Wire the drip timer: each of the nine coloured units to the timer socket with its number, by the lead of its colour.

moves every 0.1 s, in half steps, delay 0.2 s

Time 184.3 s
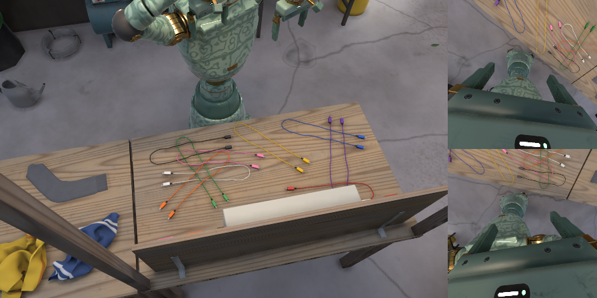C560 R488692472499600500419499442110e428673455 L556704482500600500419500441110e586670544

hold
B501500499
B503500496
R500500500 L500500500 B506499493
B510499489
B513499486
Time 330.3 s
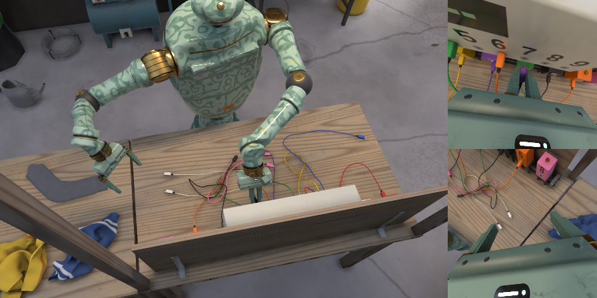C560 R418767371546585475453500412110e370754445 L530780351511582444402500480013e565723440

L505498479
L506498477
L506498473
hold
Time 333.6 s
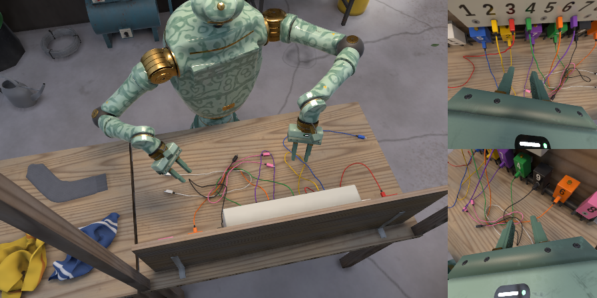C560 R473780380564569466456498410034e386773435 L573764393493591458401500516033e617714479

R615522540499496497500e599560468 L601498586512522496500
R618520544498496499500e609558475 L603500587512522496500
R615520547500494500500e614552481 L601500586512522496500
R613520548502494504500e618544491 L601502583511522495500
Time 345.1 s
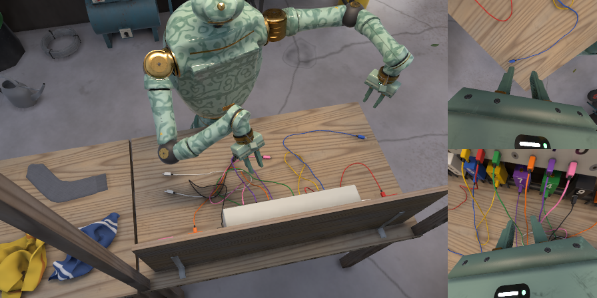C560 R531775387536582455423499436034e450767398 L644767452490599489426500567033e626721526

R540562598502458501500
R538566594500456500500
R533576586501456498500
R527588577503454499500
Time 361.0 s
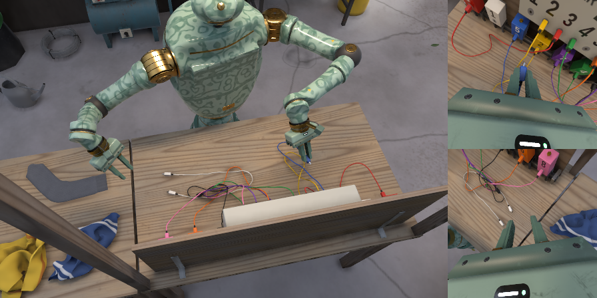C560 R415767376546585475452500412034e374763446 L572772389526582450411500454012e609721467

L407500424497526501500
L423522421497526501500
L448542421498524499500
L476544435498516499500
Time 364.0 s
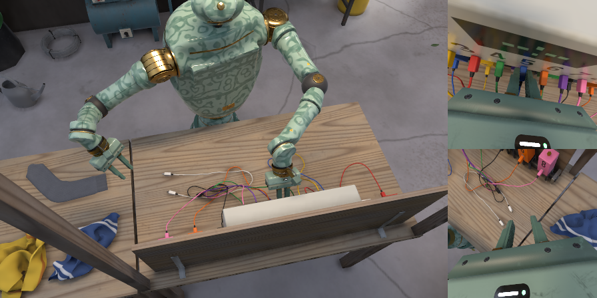C560 R415767376546585475452500412034e374763446 L553781352511582444402500480012e582732446

hold
hold
L502498504500500500515
Le503492499
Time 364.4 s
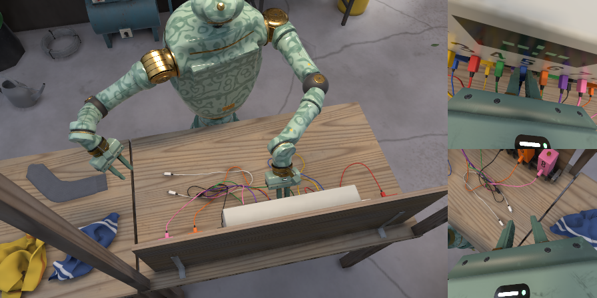C560 R415767376546585475452500412034e374763446 L553781352511582444402500481012e582732446

hold
hold
L497492508
L495476518
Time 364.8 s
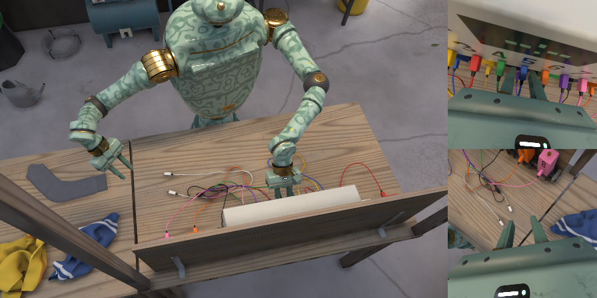C560 R415767376546585475452500412034e374763446 L554781352511582444402500481027e583731446

L492460536500506500500
L489446555500516500500
L490452568500532500500
L488472574501552498500
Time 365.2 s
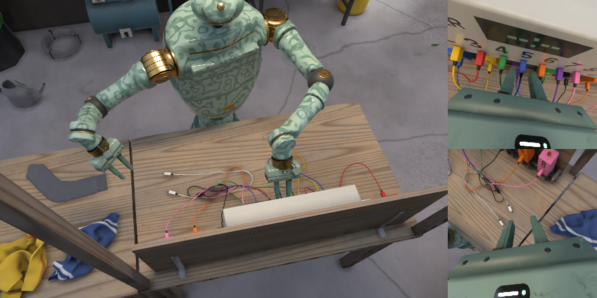C560 R415767376546585475452500412034e374763446 L552775358509582443401500484027e586729448

L490494578501564498500
L490504583500568500500
L487512586500568500500
L486518587500570500500
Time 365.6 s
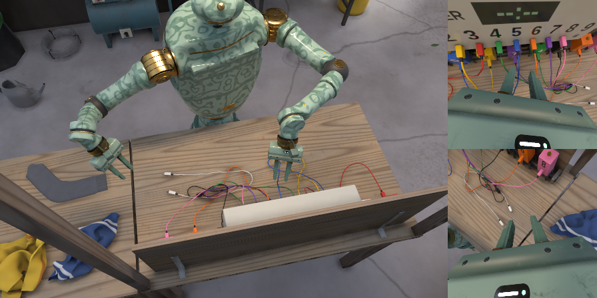C560 R415767376546585475452500412034e374763446 L550770373488582444402500521027e601728458

L487524586500568500500
L487532583502568501500
L489538577503568499500
L489538573501568498500
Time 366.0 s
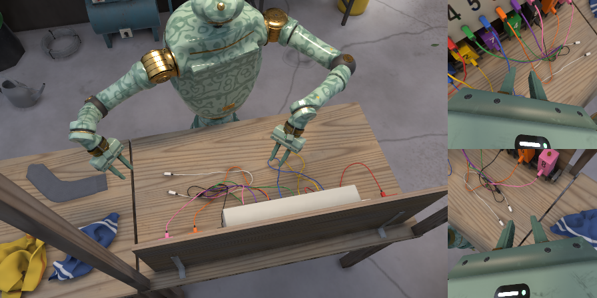C560 R415767376546585475452500412034e374763446 L547774392463582456424501565027e612734471

L490534564500562500500
L493528549500550500500
L498518528500534500500
L498508511
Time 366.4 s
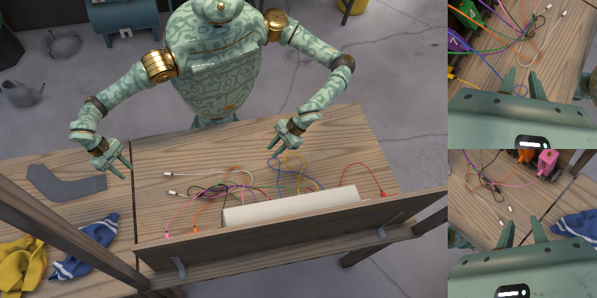C560 R415767376546585475452500412034e374763446 L545782407447582480465500594027e615742478

L498502503
hold
hold
B500499497
B500497486
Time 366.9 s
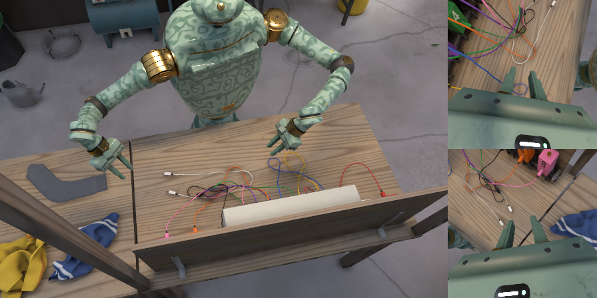C560 R415767376546585475452500412034e374763446 L545783408445582484472500596027e614742478

B500493472
R497500501 B499490457
B499487445
B499485436
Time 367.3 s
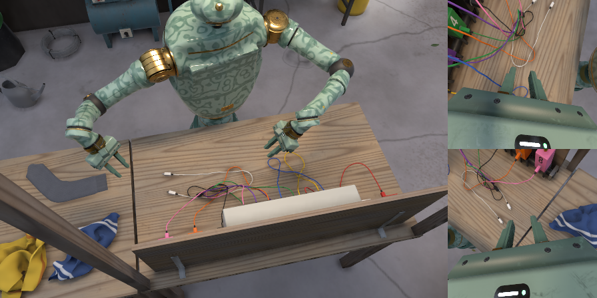C560 R406767380544585472447500415034e368763454 L538783404444582487477500597027e610742467

B499483430
B499483427
B499483427
B499484431
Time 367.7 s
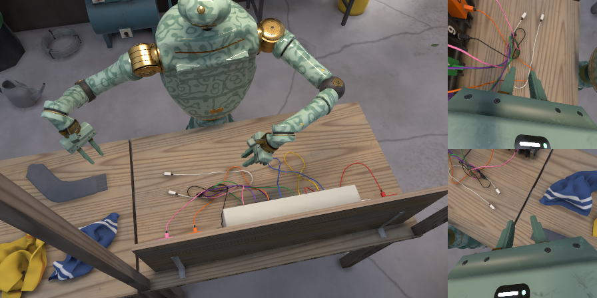C560 R381767393539585465434500425034e357763470 L515783395443582496494500600027e598742448

B499485438
B499487446
B499490458
B500494473
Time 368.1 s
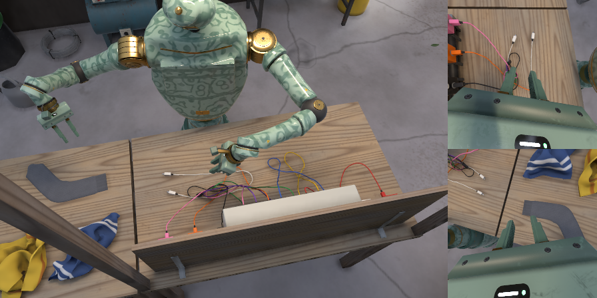C560 R355767415532585458420500440034e347763495 L486783390443582508514500599027e578742424

B500497488
hold
hold
hold
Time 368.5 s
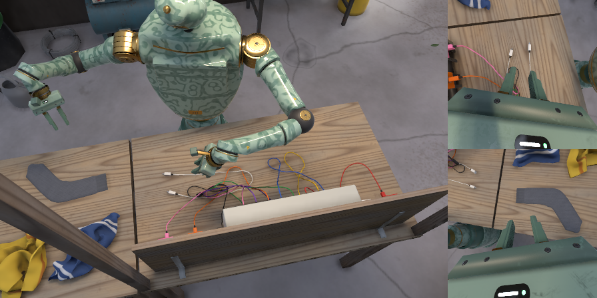C560 R344767426528585455415500448034e344763507 L473783389444582513523500597027e568742415

hold
L497508505492508487500
L494520508482516473500
L489530512470522462500
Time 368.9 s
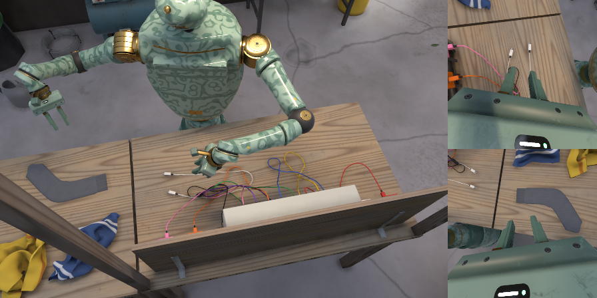C560 R345767426528585456415500448034e344763506 L473783389445583513523500597027e567742414

L488538514461528454500
L489544512455528452500
L490548510449526453500
L494556508446524456500
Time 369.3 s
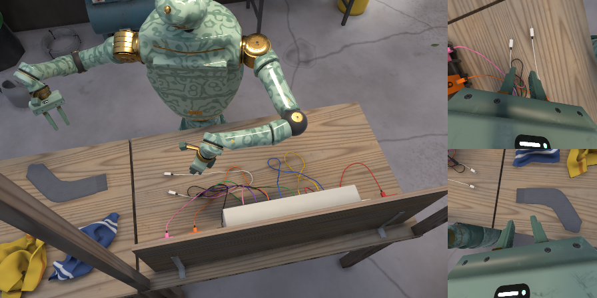C560 R345767426528585456415500448034e344763506 L471791391473596499542513590027e555736408

L499560502445520460500
L510572490447516468500
L519576479451514476500
L523562477469510486500
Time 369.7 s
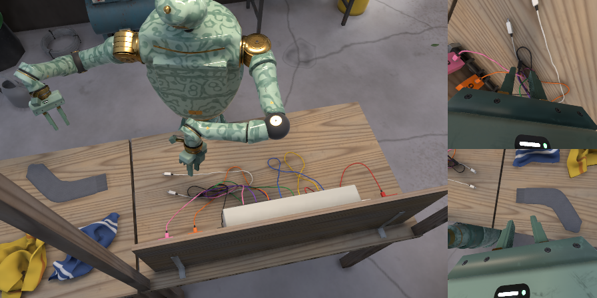C560 R344767426528585456415500448034e344763506 L470803392500593462563530572027e540738405

L522542479487504494500
L517524485497500498500
L510512492
hold
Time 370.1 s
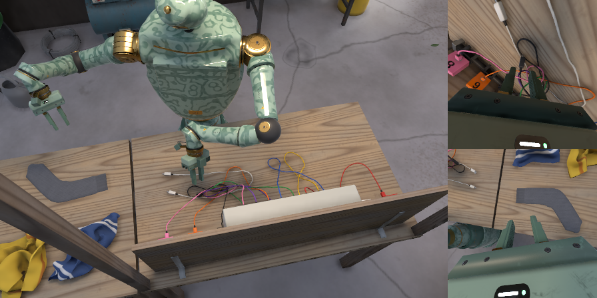C560 R345767426528585456415500448034e344763506 L475815387505583445570536561027e539744406

hold
L500500500
hold
hold
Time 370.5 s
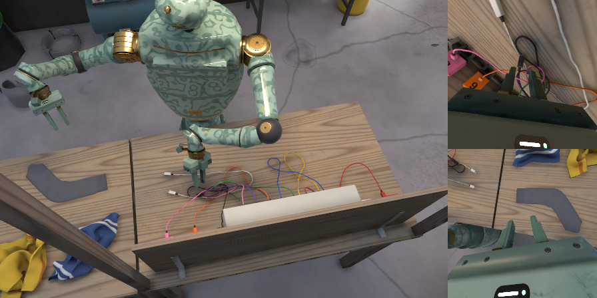C560 R345767426528585456415500448034e344763506 L475816386505583445570536561027e539745406

hold
L499508494497500498500
L496520488494502498500
L495530482492502497500
L496534478492502494500
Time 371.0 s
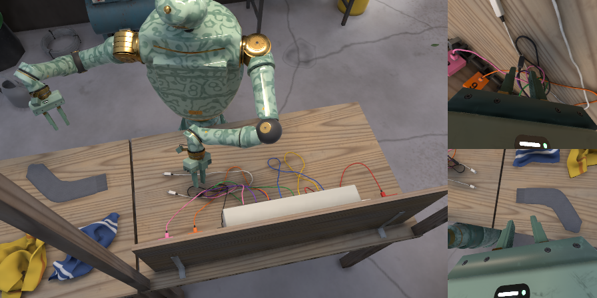C560 R345767426528585455415500448034e344763506 L475817385506582444570537561027e538746406

L497532479493500495500
L500526483
L502518487
L501512491
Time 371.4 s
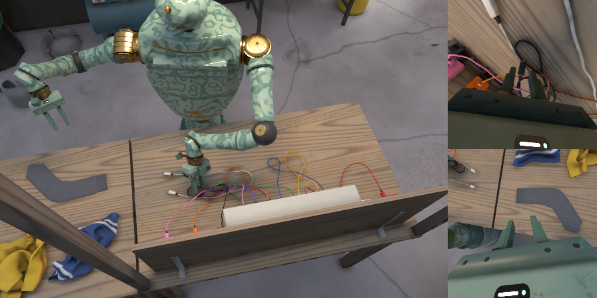C560 R344767426528585456415500448034e344763506 L474824381508579440572538559027e535750407

hold
L499502497
L500500500
L500500500500500500472
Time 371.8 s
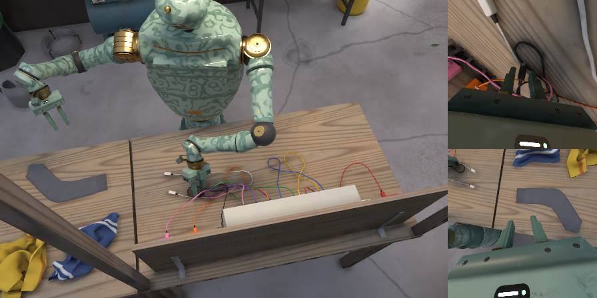C560 R345767426528585456415500448034e344763506 L475827379508579440572538559027e535751408

hold
hold
hold
hold
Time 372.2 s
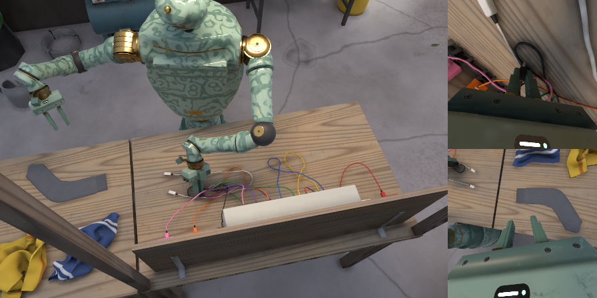C560 R345767426528585456415500448034e344763506 L474827379508579440572538559012e535751408

hold
L492486512504504505500
L482474526510506510500
L472460537517508514500
L466450542522508517500
L472430537527490521500
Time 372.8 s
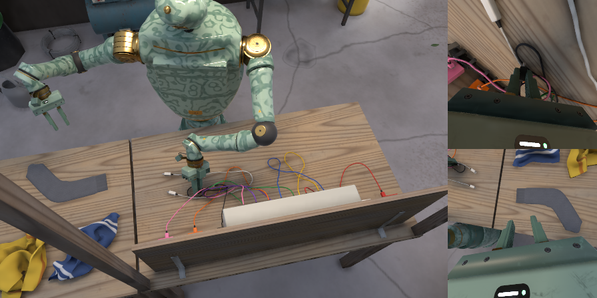C560 R345767426528585456415500448034e344763506 L472823383502583444572538558012e537748407

L486418524528466519500
L499412509528448519500
L509414497525438517500
L518418488522434517500
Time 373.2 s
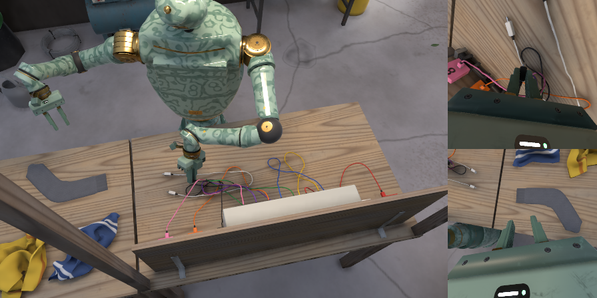C560 R345767425528585456415500448034e344763506 L467808389496591460557536574012e540739405

L522420486520432521500
L525426485516434523500
L530432481512434525500
L540440474509434526500
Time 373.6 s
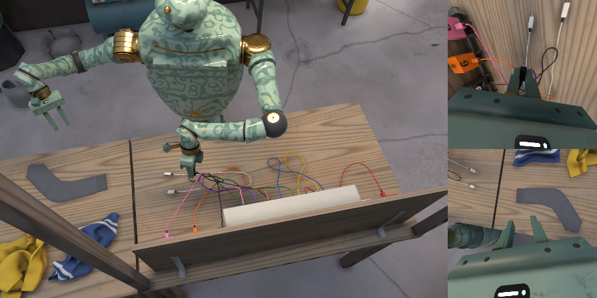C560 R344767425528585456415500448034e344763506 L471791386498596473509527596012e544727404

L547448467506434526500
L554456464501432527500
L558462462496432527500
L558468457492434526500
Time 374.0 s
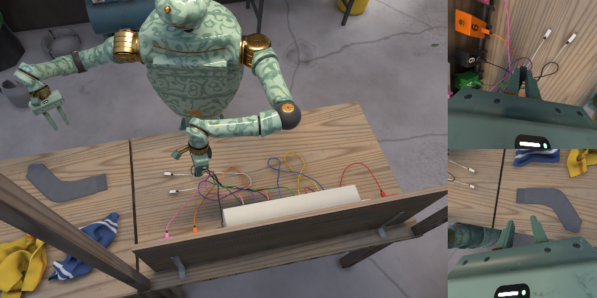C560 R345767425528585455415500448034e344763506 L479779380491597476457518589012e557720408

L558472457490434525500
L560478459487434523500
L559482460485432521500
L554494464482432519500
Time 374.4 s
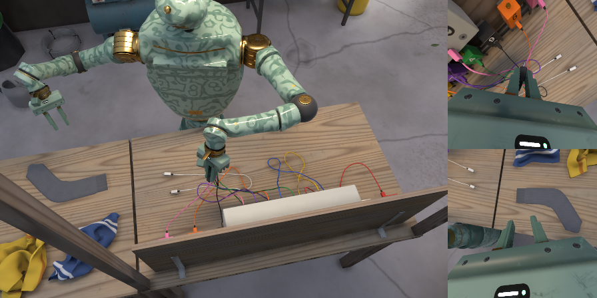C560 R345767426528585455415500448034e344763506 L492772371488593464418511556012e568718413

L548506465480432515500
L538528458480434511500
L531544451483440508500
L522544454488458504500
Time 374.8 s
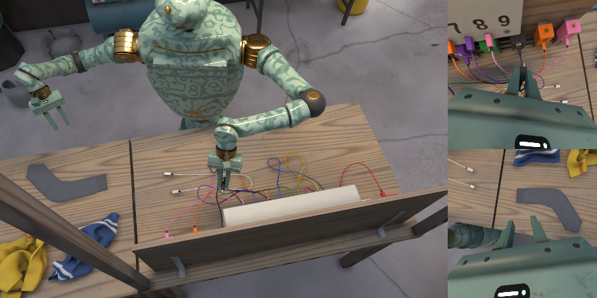C560 R345767426528585455415500448034e344763506 L501772364496586450401504515012e572718415

L512532465494476501500
L506518477499488502500
L503508488
L501504496
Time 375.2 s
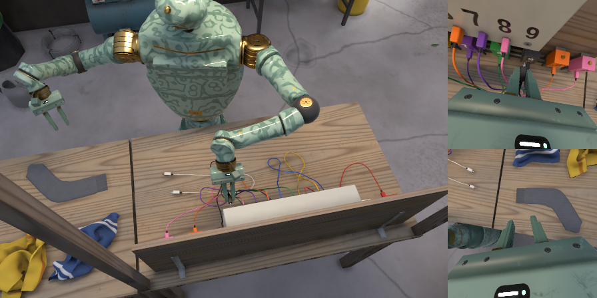C560 R345767425528585456415500448034e344763506 L506780355511582443402500482012e567723412

hold
hold
hold
hold
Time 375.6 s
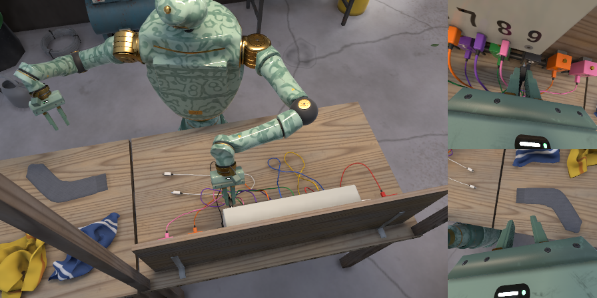C560 R345767426528585456415500448034e344763506 L507782353511582444402500480012e566724412

L502496487500498500500
L503494475
L503494471
L505496472
L505498475
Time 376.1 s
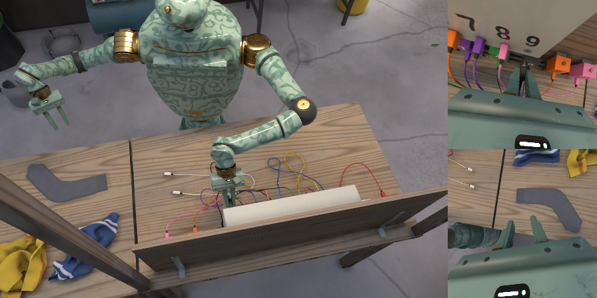C560 R345767426528585456415500448034e344763506 L507781350512582444402500479012e564724411

L505502479
L505502479
L506500477
L505500475
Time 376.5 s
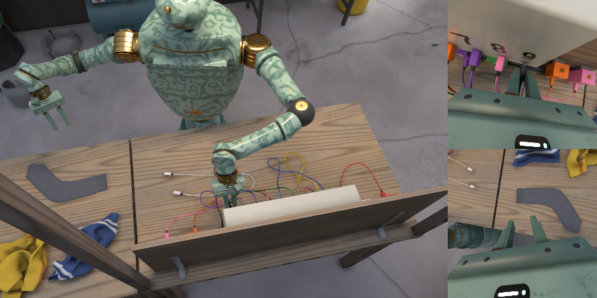C560 R345767426528585456415500448034e344763506 L508781345512582444402500479012e563724410

L506500473
L506500477
hold
L503500488
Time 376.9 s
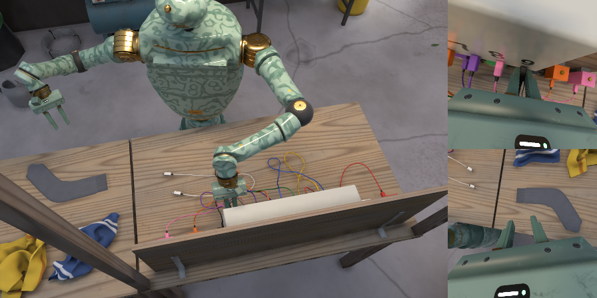C560 R345767426528585455415500448034e344763506 L508781343511583446402500479012e562725410

L501500498e502492501
L502500501
L500500500
L500500500
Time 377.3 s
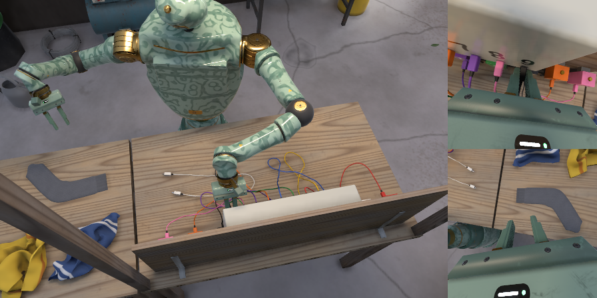C560 R345767425528585456415500448034e344763506 L508781343512582445402500479012e563724410

hold
hold
L500500500500500500515
hold
hold
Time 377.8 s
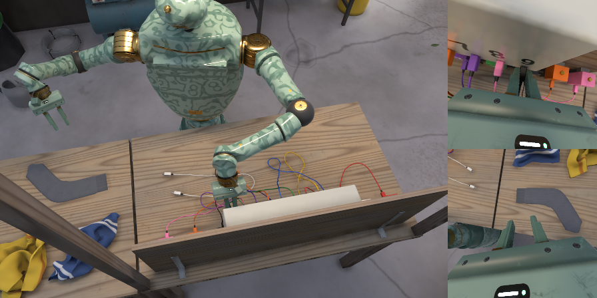C560 R345767425528585456415500448034e344763506 L508781343512582444402500479012e563724410

hold
L499490509
L496472524
L486454541500508500500
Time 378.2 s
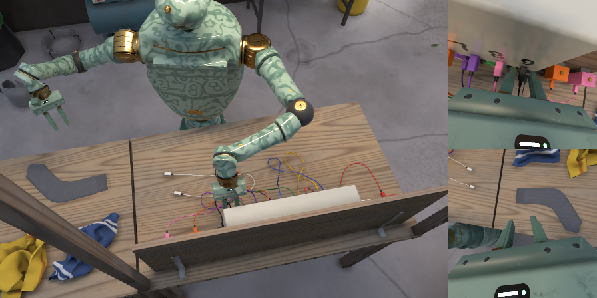C560 R345767425528585456415500448034e344763506 L508781343512582444402500479027e563724410

L470442555501524498500
L446450558503544499500
L424472555506560499500
L407490551506572499506
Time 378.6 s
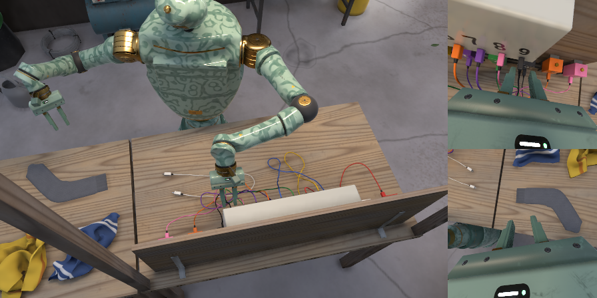C560 R345767426528585456415500448034e344763506 L503771352505582443400500491027e567718412

L397500551504576498500
L397510551504576498500
L399522552504576498500
L403534550504576498500
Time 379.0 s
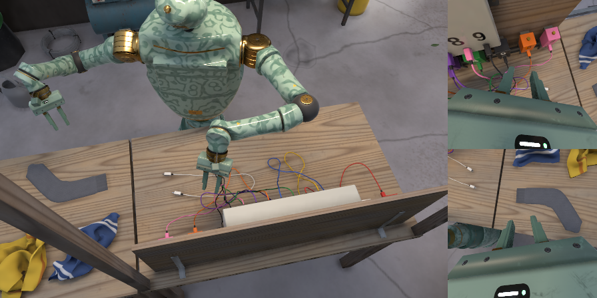C560 R345767426528585456415500448034e344763506 L483769363478584451409501542033e564721411

L405544547504576498500
L416558542502574497500
L427570535502574497500
L441588530502576497500
